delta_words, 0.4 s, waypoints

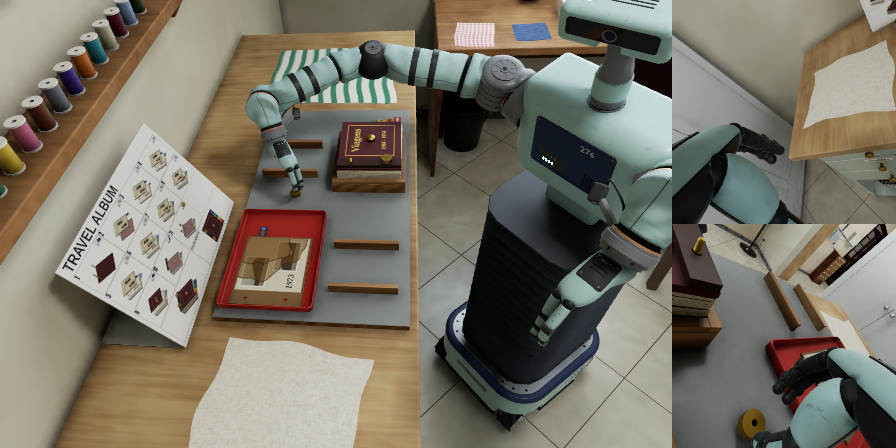R -175 829 883, 1 100 0, 39 0 -92, 37, tips 13 14 104, 20 64 105, 5 64 106. L 261 593 337, 0 100 0, 83 0 56, 81, tips 13 10 103, 18 -89 104, 3 -90 105. Base. Camera 1798, -6 75 66, 100 8 0

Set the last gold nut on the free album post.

R down 36 near 1 ccw 1 open 1t500500500i500500500m500500500 L right 0 tipaway 0
